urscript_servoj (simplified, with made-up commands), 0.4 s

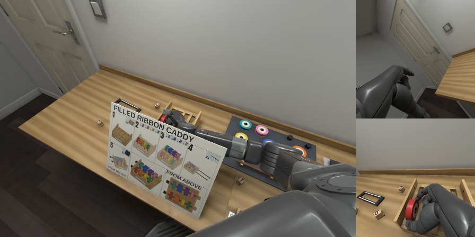R joints 29 33 -58 95 -11 -56 131, 549 -137 62, 53 50 -68, 69 -73 0, 34, tips 15 12 124, 15 77 125, 7 45 63, -10 43 56, -22 42 51. L joints -6 48 40 115 62 -58 -5, 439 500 335, 57 0 -82, -82 0 -57, 72, tips 15 12 123, 15 -105 124, 6 -44 74, -10 -40 66, -22 -39 60. Torso joints 381. Base. Head -20 50. Camera 63 -25 669, 60 -22 -77, -34 -94 0
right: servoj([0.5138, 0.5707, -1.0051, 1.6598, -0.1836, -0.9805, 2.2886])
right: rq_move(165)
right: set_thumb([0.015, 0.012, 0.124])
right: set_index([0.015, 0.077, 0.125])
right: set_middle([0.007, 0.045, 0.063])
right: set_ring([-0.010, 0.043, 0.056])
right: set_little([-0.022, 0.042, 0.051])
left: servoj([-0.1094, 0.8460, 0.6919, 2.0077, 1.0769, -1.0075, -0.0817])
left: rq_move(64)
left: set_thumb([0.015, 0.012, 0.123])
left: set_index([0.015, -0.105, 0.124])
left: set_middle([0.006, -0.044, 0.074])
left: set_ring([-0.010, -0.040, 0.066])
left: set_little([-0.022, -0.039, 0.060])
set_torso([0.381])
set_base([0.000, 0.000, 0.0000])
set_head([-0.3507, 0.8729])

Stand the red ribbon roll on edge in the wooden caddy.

right: rq_move(155)
right: set_thumb([0.015, 0.009, 0.124])
right: set_index([0.015, 0.080, 0.125])
right: set_ring([-0.011, 0.043, 0.056])
right: set_little([-0.021, 0.041, 0.051])
left: rq_move(65)
left: set_index([0.015, -0.106, 0.124])
left: set_little([-0.021, -0.039, 0.060])
set_base([0.000, 0.000, -0.0001])
